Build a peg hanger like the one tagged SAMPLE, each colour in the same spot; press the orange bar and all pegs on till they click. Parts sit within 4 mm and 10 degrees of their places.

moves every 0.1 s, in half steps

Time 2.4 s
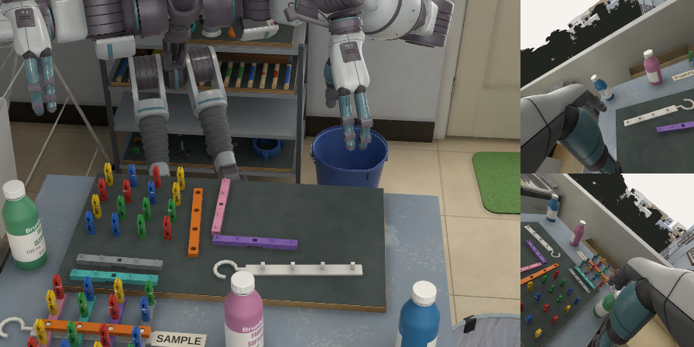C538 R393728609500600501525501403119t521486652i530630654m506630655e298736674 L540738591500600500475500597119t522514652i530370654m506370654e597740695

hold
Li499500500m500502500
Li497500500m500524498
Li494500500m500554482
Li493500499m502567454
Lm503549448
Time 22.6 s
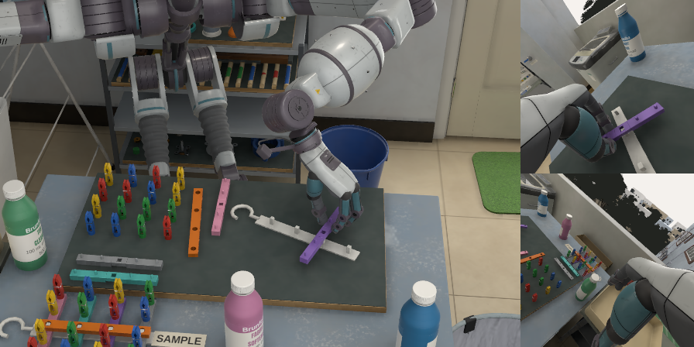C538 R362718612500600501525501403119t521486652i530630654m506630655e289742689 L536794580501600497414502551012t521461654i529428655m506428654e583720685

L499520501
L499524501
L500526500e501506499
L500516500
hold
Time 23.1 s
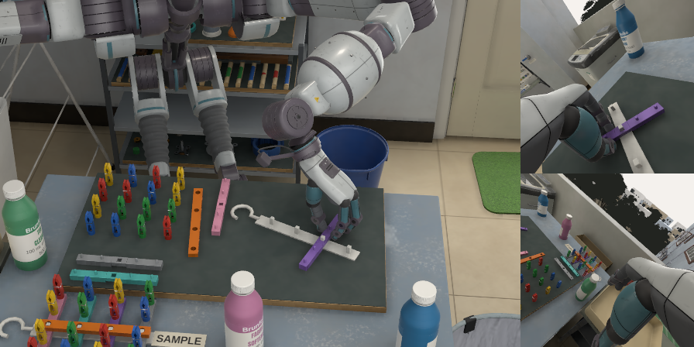C538 R362718612500600501525501403119t521486652i530630654m506630655e289742689 L536799580501600497414502551012t521460654i529428655m506428655e583722684

hold
hold
Lt501489497i500508498m500503499
L500502500t501500500i500501500m500501500
Lt500501500i500499500m500499500
Lt500501500
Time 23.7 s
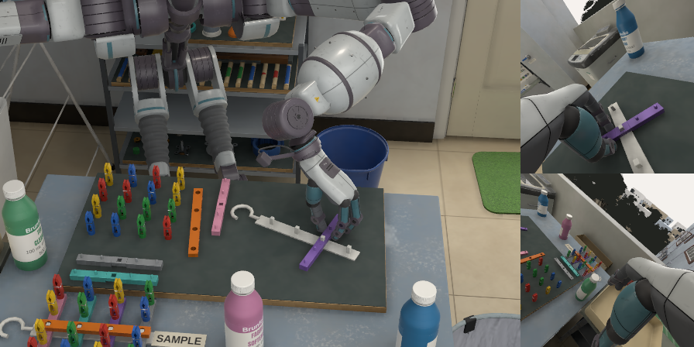C538 R362718612500600501525501403119t521486652i530630654m506630655e289742689 L536799580501600497414502551015t521462654i529426656m506427655e583722684

L500500500t500501500m500499500
L500496500i500499500m500499500
L500484500t500505499i500495499m500495499
L496472501t500508500i500489499m500491500
L476464512500496500500t500509500i500488500m500489500
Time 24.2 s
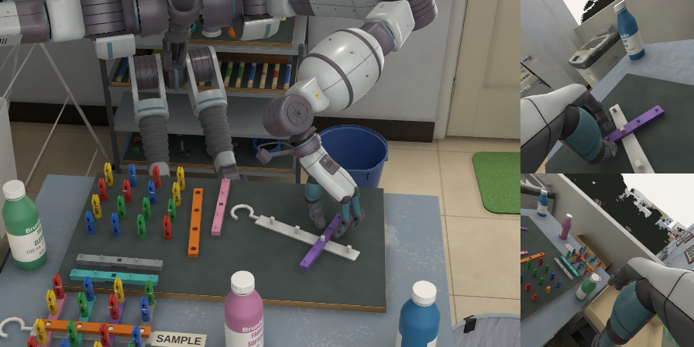C538 R362718612500600501525501403119t521486652i530630654m506630655e289742689 L535796580501600497414503551024t521466653i529421655m506421654e583721685

L449466525501490501500t500508500i500490500m500490500e478476488
L420478538501482501500t500503500e461474474
L399492551503478500500i501498500e450478462
L390500556503476500500e441486454
L387502556503476500500e437488452
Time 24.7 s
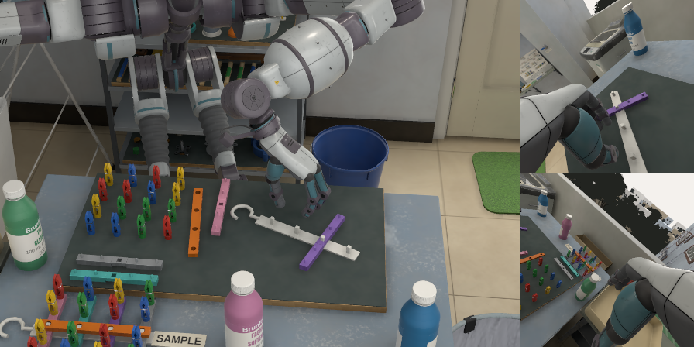C538 R361718612500600501525501403119t521486652i530630654m506630655e289742688 L514790591501600497407502536041t521472653i530411655m506411654e573715678

L389504558506476500500i500501500e430488451
L390504556506476500500e427492451
L393504553504478501500e421476459
L403506549504480501500e416462468
L424508540504484501500e435474476
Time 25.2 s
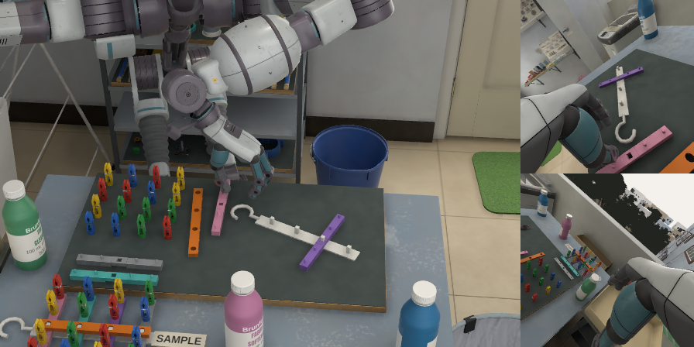C538 R362718611500600501525501403119t521486652i530630654m506630655e289742688 L486791607501600499401501516040t521472654i530412655m506411654e553709667

L449510527504488501500
L474508514
L493504504503498500500
hold
hold
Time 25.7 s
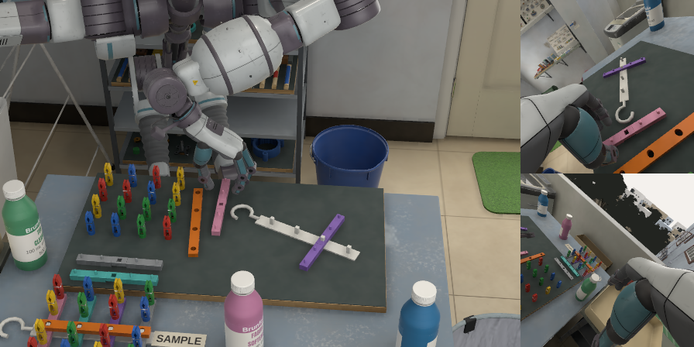C538 R362718612500600501525501403119t521486652i530630654m506630655e289742688 L479793611501600501401501510040t521472654i530412655m506411654e547709665

L497514500t501497500i500502500m500502500
L499530499t501494500i500506500m500505500
L500532500
L500522500499500501500t500495500i500506500m500505500
Lt500495500i500506500m500505500
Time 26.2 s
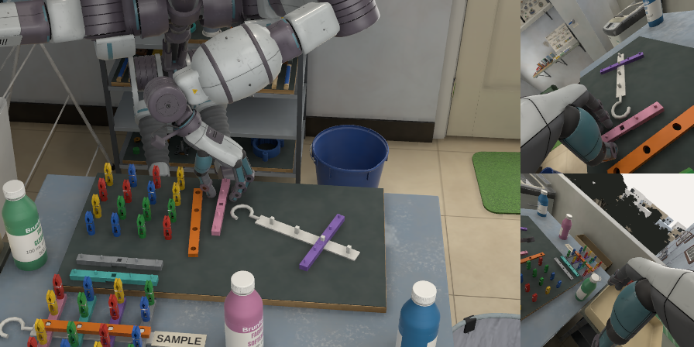C538 R362718611500600501525501403119t521486652i530630654m506630655e289742688 L478799610500600501401500510029t522467653i530418655m506416654e547712663

L501502501i500506500m500505500
Lt500495500i500506500m500505500
Lt500495500i500506500m500505500
Lt499495500i500507500m500505500
Lt499500500i500508499m500505500
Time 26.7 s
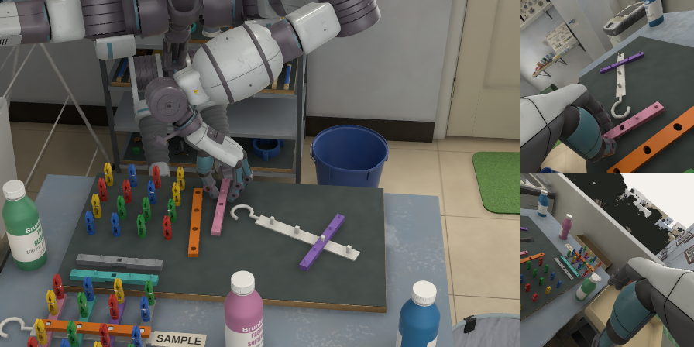C538 R362718612500600501525501403119t521486652i530630654m506630655e289742688 L479799611500600500401500510016t522461654i530425656m506424655e547712663

Li500502499m500505500
Lt501491497i500507497m500502499
Lt502481494i499510496m500502498
Lt503475492i499514495m500504497
Lt502477493
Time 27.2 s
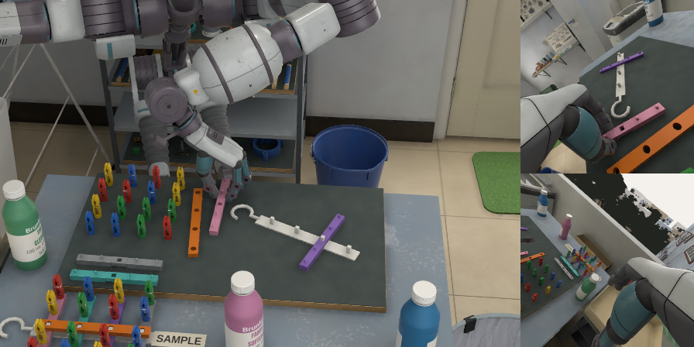C538 R361718612500600501525501403119t521486652i530630654m506630655e289742688 L478799611500600500401500510013t521460653i530427655m506426654e547712663

Lt503479493i500515495
L500500500m501506497
L500492500
L504480499
L523466489500508500500
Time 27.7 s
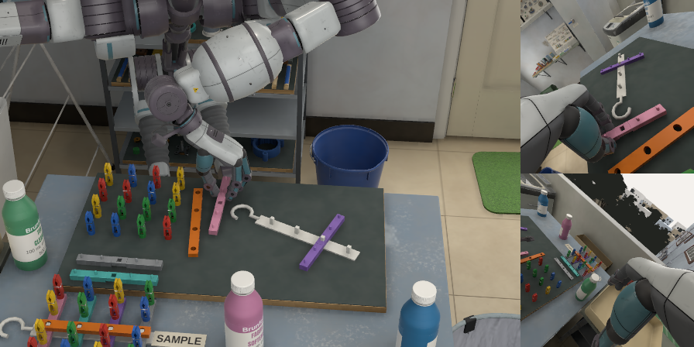C538 R361718612500600501525501403119t521486652i530630654m506630655e289742688 L479797610500600500401500510012t521459653i530427655m506425654e548711664

L548460478501520501500e539476532
L577468464501530501500
L597480456500536500500
L598496455497536500500e580506551
L590504458497534500500e571510548
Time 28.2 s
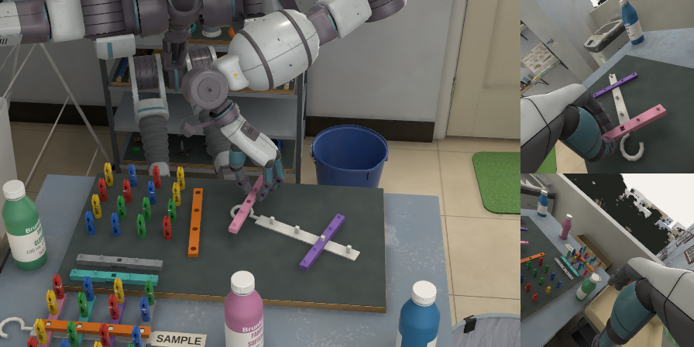C538 R362718612500600500525501403119t521486652i530630654m506630655e289742689 L499790601500600502407499537012t521459653i531427655m506425654e564709675

L571508467497526500500e557512539
L550508477497518500500
L526506489497510500500
hold
hold
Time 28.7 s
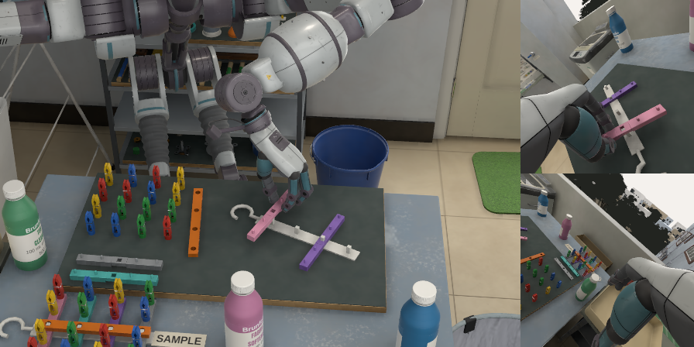C538 R362718612500600501525501403119t521486652i530630654m506630655e289742689 L510792595500600501413499550012t521459653i531427655m506425654e574712681

hold
L497504500496496499500
L496508501492492497500
L496510501493494498500
L497508500
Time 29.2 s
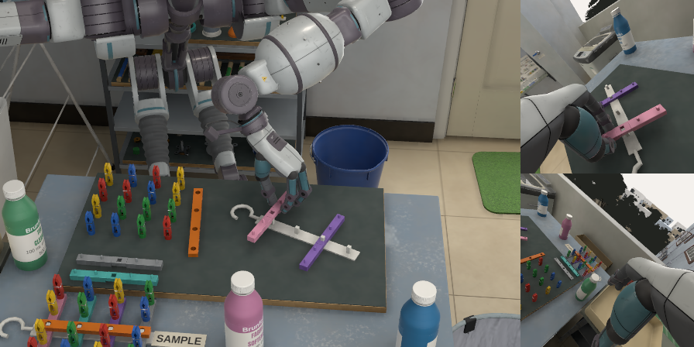C538 R362718612500600501525501403119t521486652i530630654m506630655e289742689 L510793595501600496412503547012t521459653i531427655m506425654e573712680

L500512500
L500520500
L500526500
L500524500
L500514500
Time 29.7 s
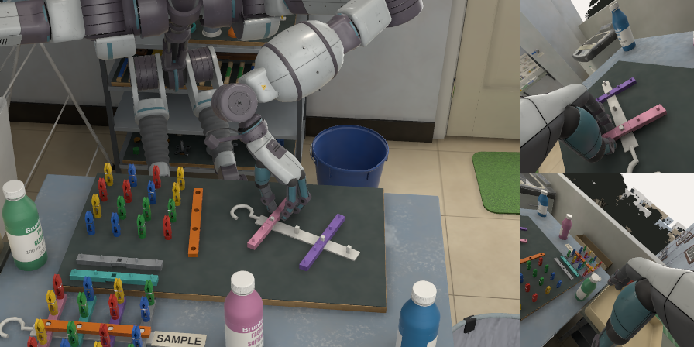C538 R362718612500600501525501403119t521486652i530630654m506630655e289742689 L510798595501600496412503547012t521459653i531427655m506425654e573715678

hold
Lt504479494m500506498
hold
Lt503484495i499512496m500505498
Lt501495499i500504499m500502500
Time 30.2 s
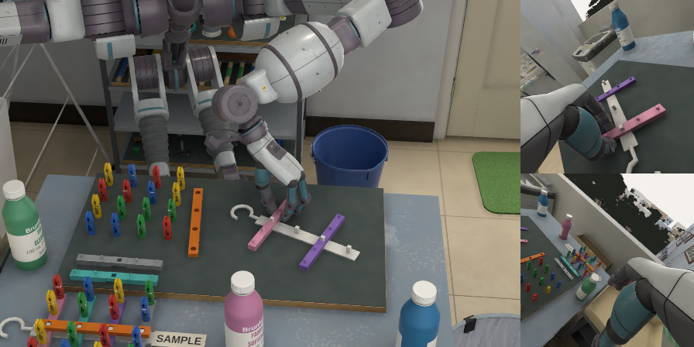C538 R362718612500600501525501403119t521486652i530630654m506630655e289742689 L510799595501600496412503547012t522459653i530427655m506425654e573715678

L500500500t500501500i500500499m500500499
Li500499500m500499500
Lt500501500
L500498500i500499500m500499500e494492500
L500494500t500503500i500498500m500497500
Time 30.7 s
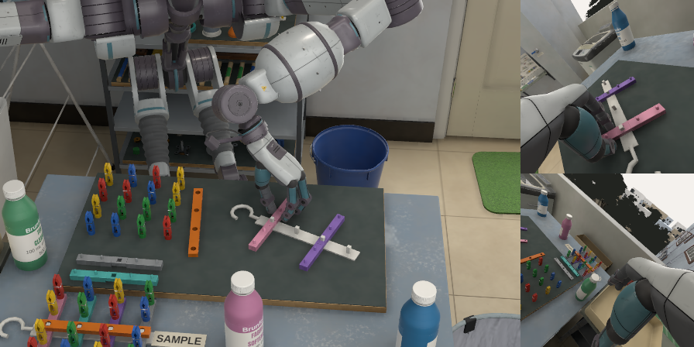C538 R362718612500600501525501403119t521486652i530630654m506630655e289742689 L510799595501600496412502547017t522461654i530424656m506424654e573715678

L500484500t500507499i500492499m500493500
L497472497t500510499i500489499m500490500
L480460488501508499500t500510500i499489499m500490500
L458454480504518499500t500505500m500494500
L431458466504530499500m500498500e459478478
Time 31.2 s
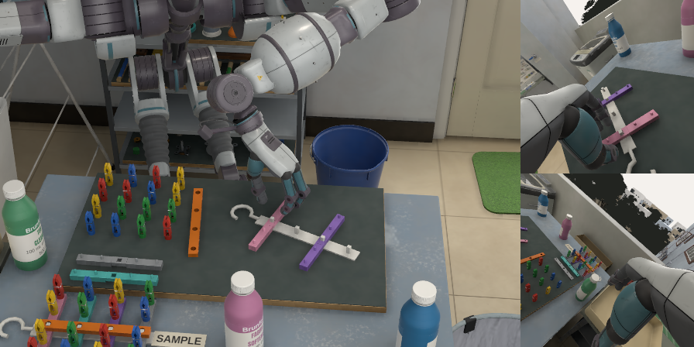C538 R362718612500600501525501403119t521486652i530630654m506630655e289742688 L505790593501600498415502552040t521472653i530412654m506412654e570711678

L412468455506538497500e447482468
L402474448507540499500e440492461
L399482447507540499500i500501500e438500459
L399488447506542500500e440504461
L398494449506542500500e441510462
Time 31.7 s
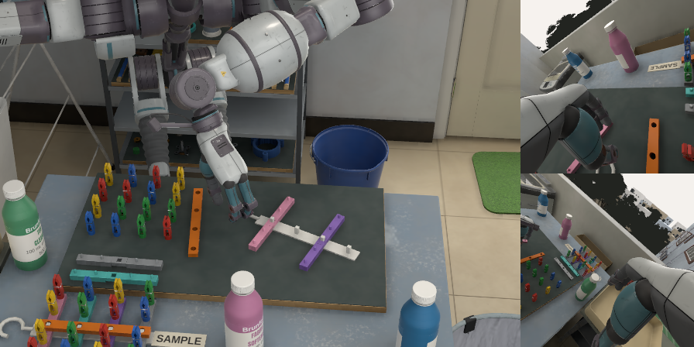C538 R361718612500600501525501403119t521486652i530630654m506630655e289742689 L479784580504600504440499580040t521472653i530412654m506412654e553709668

L399498450506542500500e438514462
L398500449506542500500e436518462
L396500447506542500500e433524462
L398500449504542501500e430528462
L398500449504542501500e427530465
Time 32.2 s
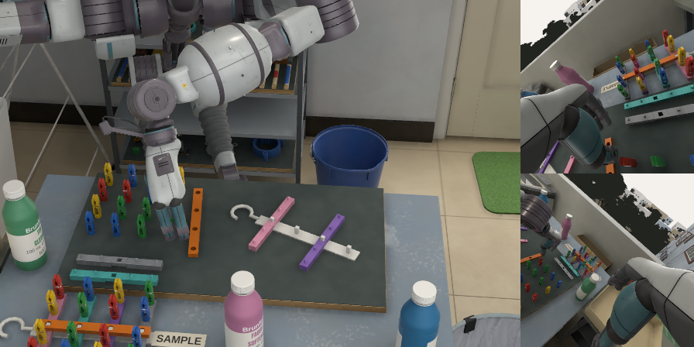C538 R361718612500600501525501403119t521486652i530630654m506630655e289742688 L451783567507599510475492597039t521472653i530412654m506412654e534714657

L400502449504542499500e421530468
L406510452504540499500e421534470
L416518459504534501500e431552469
L442530469501524501500e462568475
L472538483499514501500e488564481
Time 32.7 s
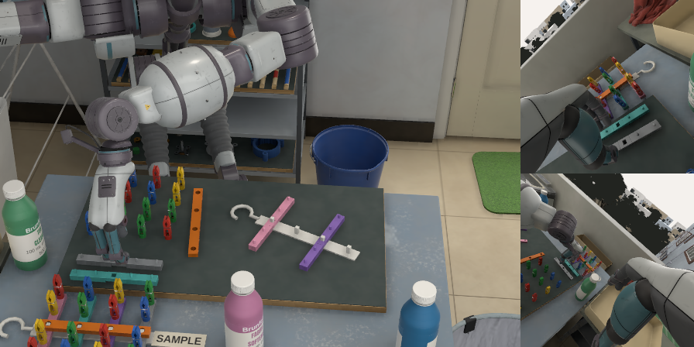C538 R361718612500600501525501403119t521486652i530630654m506630655e289742688 L428787556512599512508487599039t521472653i530412654m506412654e514726649

L492528494499506501500e499536490
Le504510499
hold
hold
hold
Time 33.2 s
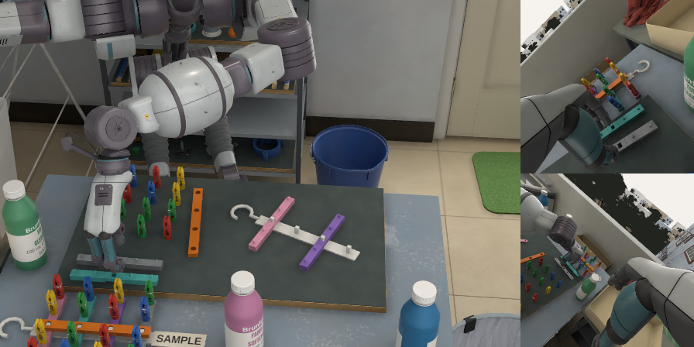C538 R361718612500600500525500403119t521486652i530630654m506630655e289742688 L427790556512599511511488599039t521472653i530412654m506412654e514731648

hold
L501502499
L501502499
hold
hold
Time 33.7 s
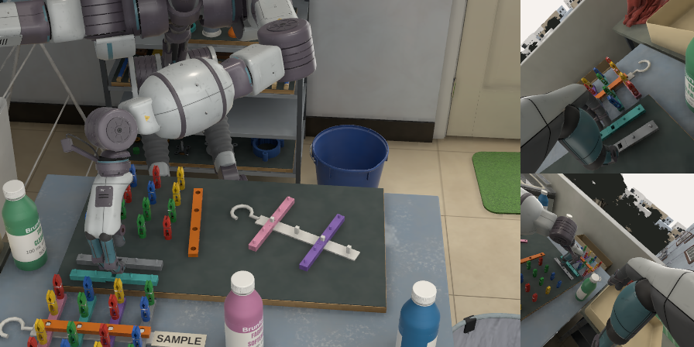C538 R362718612500600501525501403119t521486652i530630654m506630655e289742688 L427790555512599511511488599039t521472653i530412654m506412654e514731648

Re500500500 L500512503e504522496
L500524506e511540495
L501528504e509536494
L501520501e503516497
L500512500
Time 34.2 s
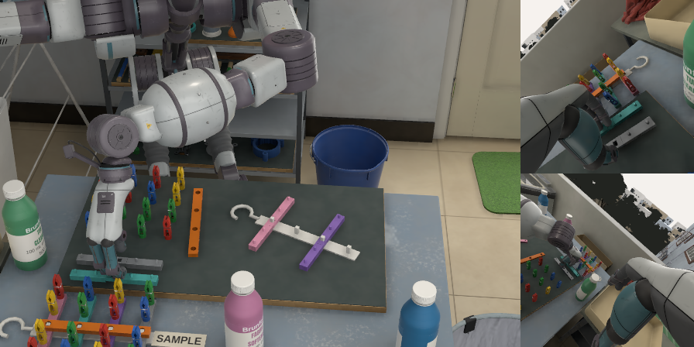C538 R362718612500600501525501403119t521486652i530630654m506630655e289742689 L427795556511599511511488599039t521472653i529413654m506412654e516737647

hold
hold
Li501499501
L503506500
L514506500i501498501
L528506498
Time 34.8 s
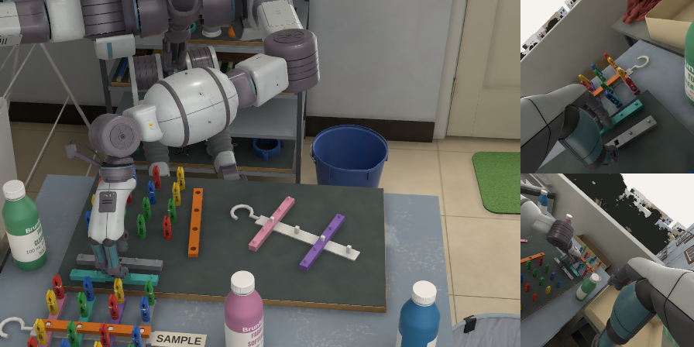C538 R361718612500600500525500403119t521486652i530630654m506630655e289742689 L429795556511599510511488599039t521472653i531412655m506412654e517737647

L548506495
L564504494
L568504493i499499500e549500511
L565502493e544496511
L555502494
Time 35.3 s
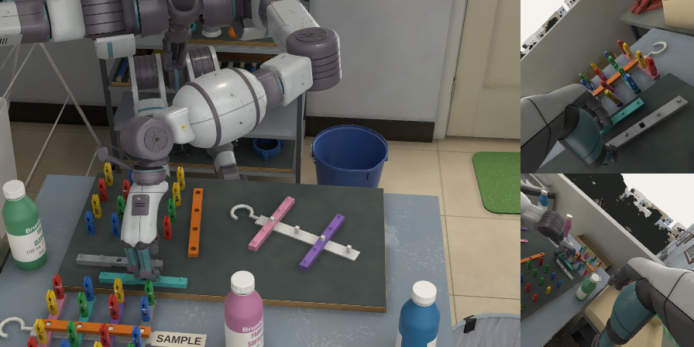C538 R362718612500600500525500403119t521486652i530630654m506630655e289742689 L445795554511599511511488599039t521472653i530412655m506412654e529738649

L543502495
L525502498
L507494499
L500478500
L500466500
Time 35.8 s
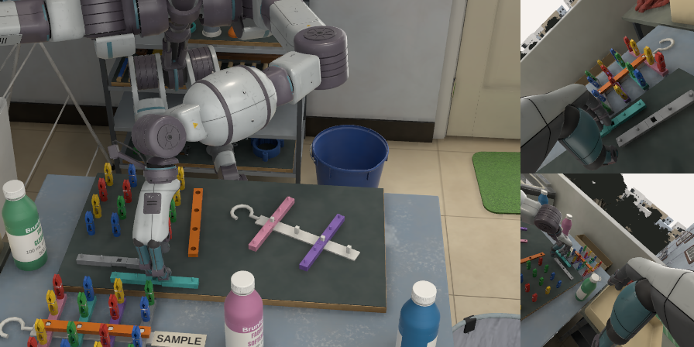C538 R361718611500600501525501403119t521486652i530630654m506630655e289741689 L449792553512599511511488599040t521472653i529411655m506412654e533737650

L499474501
hold
L500500500
hold
hold
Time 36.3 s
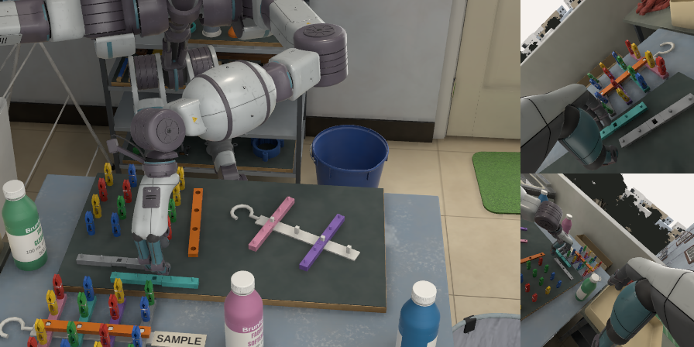C538 R362718611500600501525501403119t521486652i530630654m506630655e289741689 L449790554512599511511488599040t521472653i529411655m506412654e533736650

L500500500
hold
L499500501
hold
hold
hold
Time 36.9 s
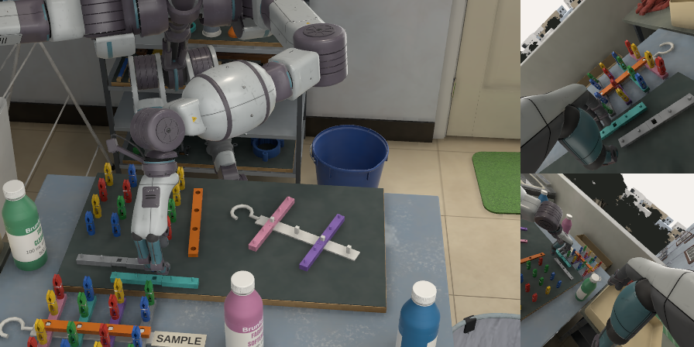C538 R362718612500600501525501403119t521486652i530630654m506630655e289741689 L449790554512599511511488599040t521472653i529411655m506412654e533736650

L516498482493500507500
L529498464486500517500e539516509
L533512462486500517500e539520509
L522524473487500513500i500501500
L509518486
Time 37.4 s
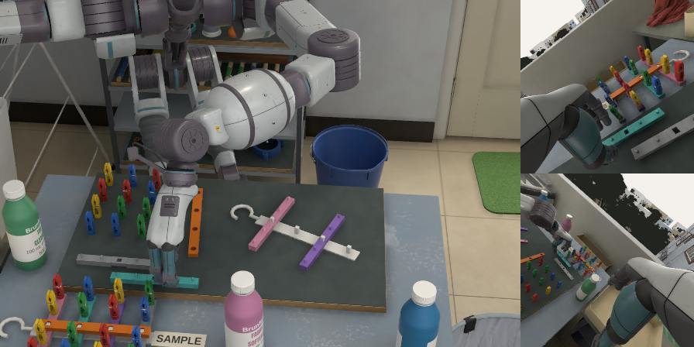C538 R362718611500600501525501403119t521486652i530630654m506630655e289741689 L454793546501600501511499599040t521472653i529412655m506412654e540740652

L501508496497500503500
hold
hold
L503516500i500502500m500501500
L503532500t500496500i500505500m500504500
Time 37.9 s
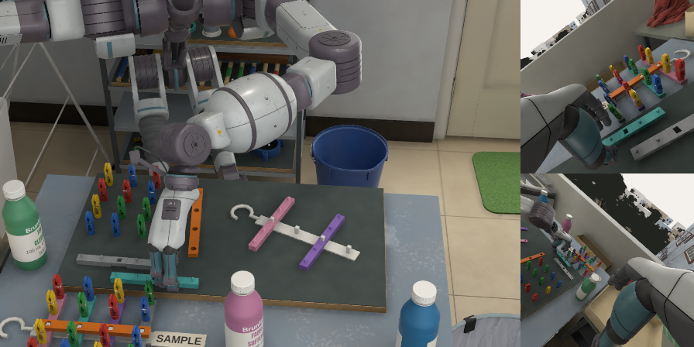C538 R362718612500600500525500403119t521486652i530630654m506630655e289741689 L454795546500600501511499599038t521472653i529413655m506412654e541742652

L500532500i500505500
L499520499i500505500m500504500
L499512501t500497500i500506500m500504500
Lt500497500i500506500m500504500
Li500501500m500504501
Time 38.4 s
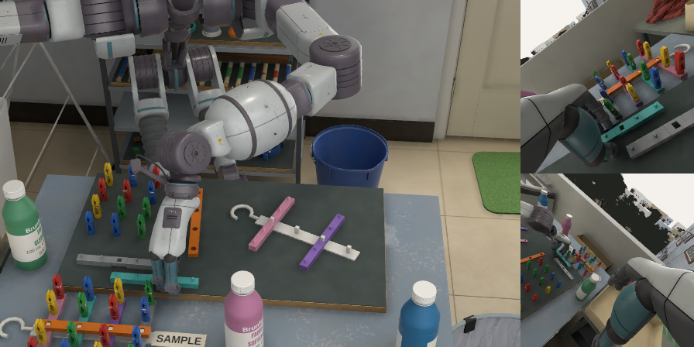C538 R361718612500600501525501403119t521486652i530630654m506630655e289741689 L454799546500600500511500599027t522467653i529419655m506419654e541745652

Lt500497500m500504500
Lt500497500m500505500
Lt500497500m500506499
Lt500496500m500505500
Lt500496500m500505500
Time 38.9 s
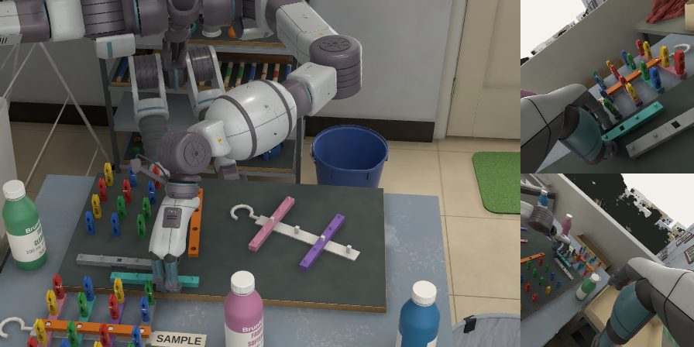C538 R362718612500600501525501403119t521486652i530630654m506630655e289741689 L454799546500600501511499599021t522464653i529418655m506426654e542745652

Lt500496500m500504500
Lt500495500m499500500
Lt500494498i500506498m500501499
Lt501487496i500511497m500504498
Lt501482494i500515496m501508497
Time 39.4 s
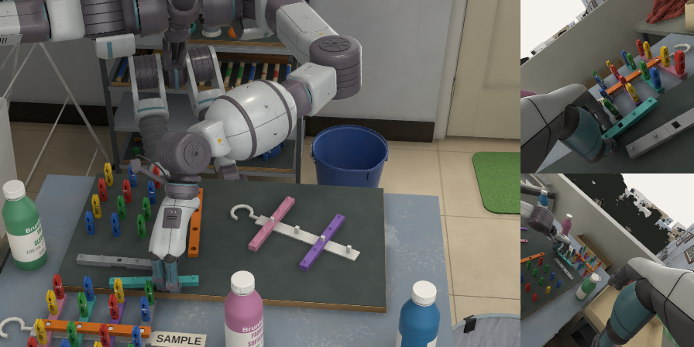C538 R361718612500600501525501403119t521486652i530630654m506630655e289741689 L454799546500600501511499599013t522459652i529424654m506427654e541745652

L500498500m501509496
L500488500
L508478506500496500500t500484495
L534468520500484500500e528470515
L562466538501470501500e549464525
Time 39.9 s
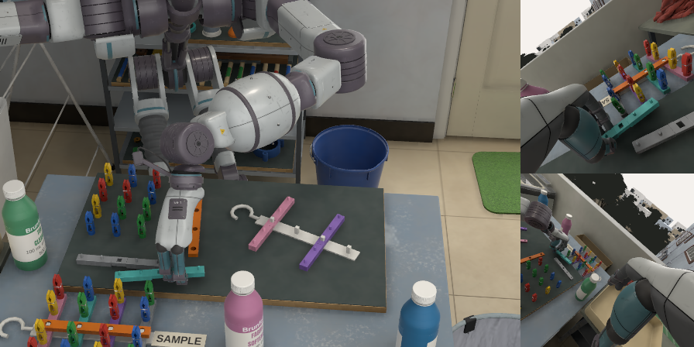C538 R361718611500600501525501403119t521486652i530630654m506630655e289742689 L459794549500600500503500600012t522459652i530425654m506428654e544742653

L585470554501458501500e563464534
L599480562500452500500e569468539
L605488565501448499500e569476542
L606494567501448499500e564480541
L606498567503448497500e562486541
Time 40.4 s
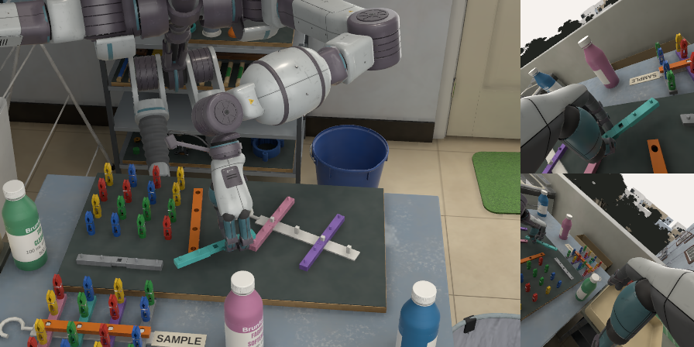C538 R361718612500600501525500403119t521486652i530630654m506630655e289742688 L487790566499600499458500591012t522459652i530425654m506428654e563735664

L605498565504448499500e555486542
L605500565504448499500e549490539
L605504565503448497500e550498540
Re501502499 L598504561503450497500e548496538
L587506555503456497500e540500536
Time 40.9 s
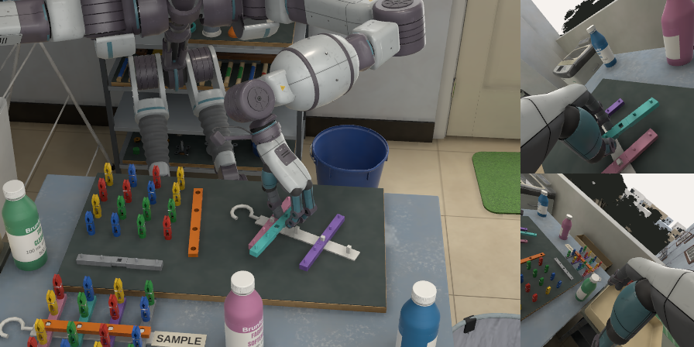C538 R362718612500600501525501403119t521486652i530630654m506630655e289742689 L514791583499600499421500562012t522459652i530425654m506428654e578733676

Re501504496 L566510542504468499500e529504527
L545506526501478499500
L522508514503488497500
hold
hold
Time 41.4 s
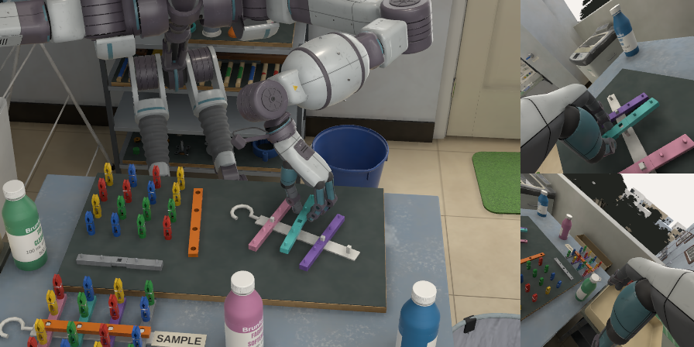C538 R361718612500600501525501403119t521486652i530630654m506630655e289742688 L523792588500600501413500550012t522459652i530425654m506428654e583734681

hold
L499504501500512497500
L497506503497524494500
L497508503497518497500
L499508501
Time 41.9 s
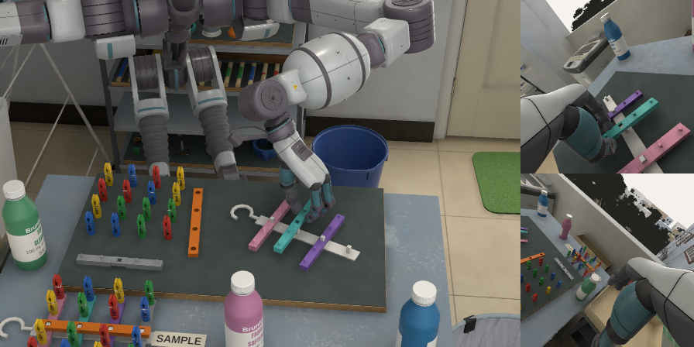C538 R362718612500600501525501403119t521486652i530630654m506630655e289742688 L522793588503600499420503560012t522459652i530425654m506428654e585734682

L500512500
L500518500
L500524500e501506499
L500524500e499504499
L500514500
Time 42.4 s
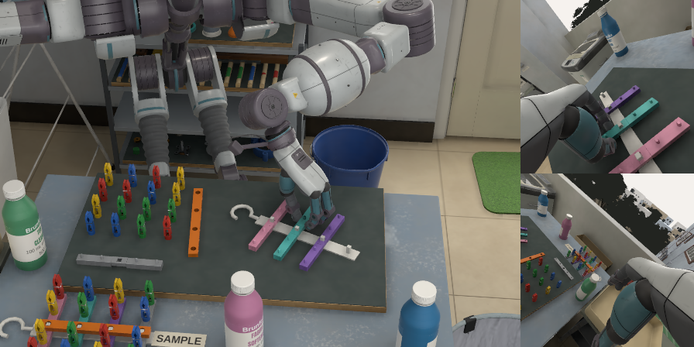C538 R362718612500600501525501403119t521486652i530630654m506630655e289742688 L522799588502600500420502560012t522459652i530425654m506428654e585736682

hold
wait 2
Lt500488497i500507498m500506498
Lt500496499i500502499m500502499
Lt500501500i500499500m500499500
hold
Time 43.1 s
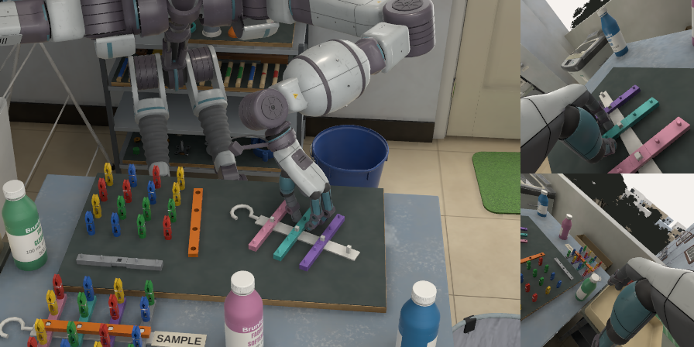C538 R362718612500600501525501403119t521486652i530630654m506630655e289742689 L522799588502600499420502560014t522460653i530424654m506427655e585736682

L500498500t500501500i500499500m500499500
L500494500t500501500i500499500
L500482500t500503500i500497500m500497500
L493474498500502500500t500508500i500493500m500491500
L469468491500510500500t499511500i500490500m500487499
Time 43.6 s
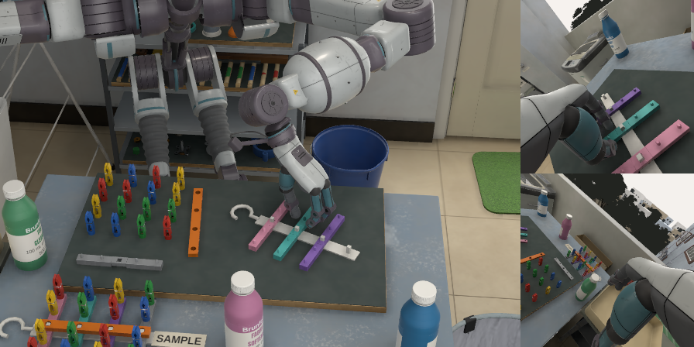C538 R362718612500600501525501403119t521486652i530630654m506630655e289742689 L522796588502600499420502560022t522464653i530420654m506423655e585735682

L441468479500522500500m500489500e473482478
L410476467500532500500t499504500e457480464
L390484462501538501500e448490455
L383486457501540501500e443494452
L383490457499540501500i500500501e440498452
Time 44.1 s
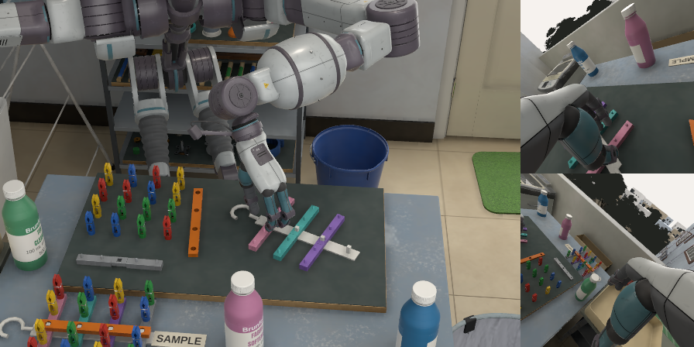C538 R361718611500600501525501403119t521486652i530630654m506630655e289742688 L497789579502600500441501581040t521472653i530412654m506412655e573731672

L382496459499542501500e444506457
L383498460500542503500e441510457
L385500459500540503500e438510459
L383500457500540503500e431508458
L382500459500542503500e433510462
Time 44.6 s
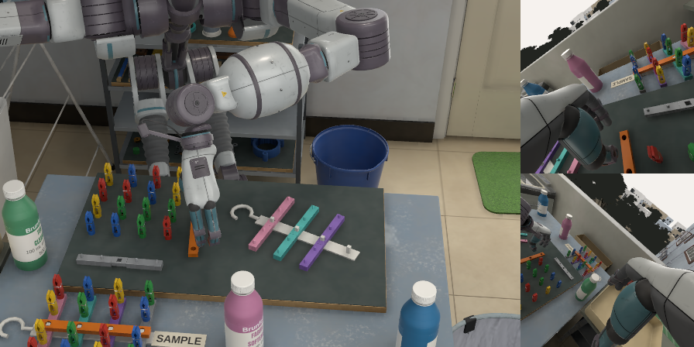C538 R362718612500600501525501403119t521486652i530630654m506630655e289742688 L465789569502600501476499597040t521472653i530412655m506412655e555733660

L382500459497542503500e431518464
L390500462497538503500e430520465
L402504465500534503500e433516471
L428518475500526503500
L456524484497516503500
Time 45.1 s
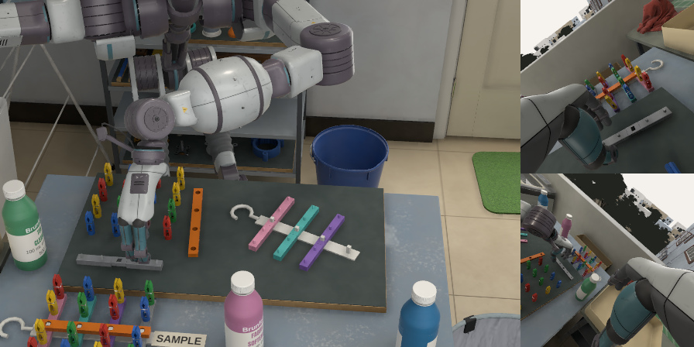C538 R361718611500600501525501403119t521486652i530630654m506630655e290742688 L438790560501600502509498600040t521472653i530412655m506412655e536737651

L485522493
L497508497499502501500
hold
hold
L500518500i500503500m500502500
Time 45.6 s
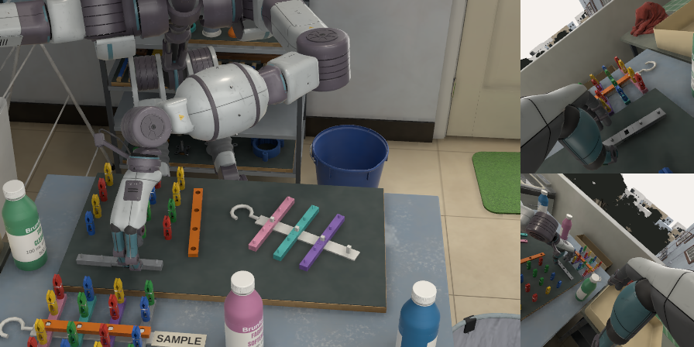C538 R362718612500600501525501403119t521486652i530630654m506630655e289742688 L435793559501600501512499599040t521472653i530412655m506412655e534739650

L500532500t500496501i500506500m500505500
L500534500i500507500
L500522500t500496500i500507500m500505500
Lt500495500i500507500m500505500
L500502500t500495500i500507500m500505500
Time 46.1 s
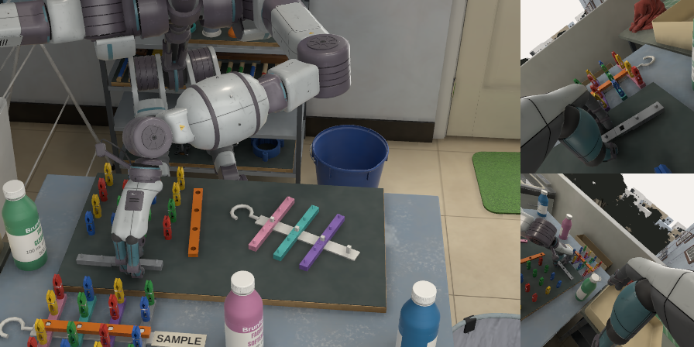C538 R362718612500600501525501403119t521486652i530630654m506630655e289742688 L435799558500600500512499599027t521467653i530421655m506418655e535743650

Lt500495500i500507499m500505500
Lt500495500i500508499m500505500
Lt500495500i500507500m500505500
Lt500497500i500501500m500505500
Lt500500499m500505500
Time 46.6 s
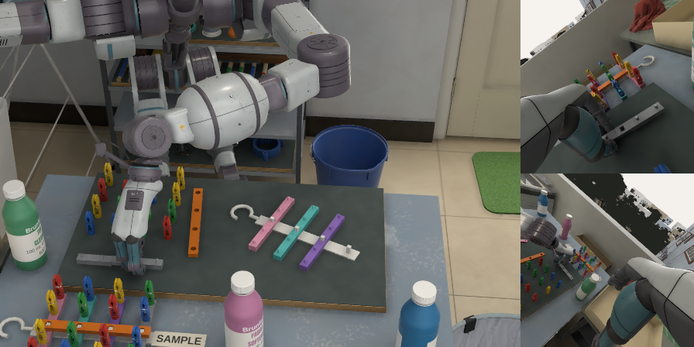C538 R362718612500600501525501403119t521486652i530630654m506630655e289742688 L435799559500600500512500599015t522463654i530428656m506426655e535743650

Lt500500499m500505500
Lt500492498i500507498m500501499
Lt501484496i500511497m500502498
Lt502477494i500515495m500504497
Lt502477494i499516495m500506497
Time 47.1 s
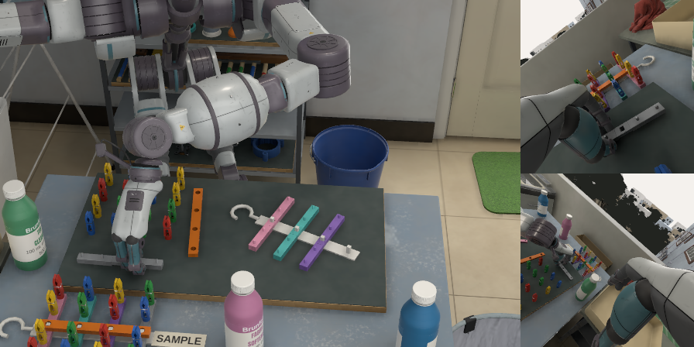C538 R362718612500600501525501403119t521486652i530630654m506630655e289742688 L435799558500600500512500599013t521461653i530428655m506427655e535743650

Lm500507497
L499500501
L500492500e499488501
L508482500500498500500t503479493i500516494
L535472505500490500500
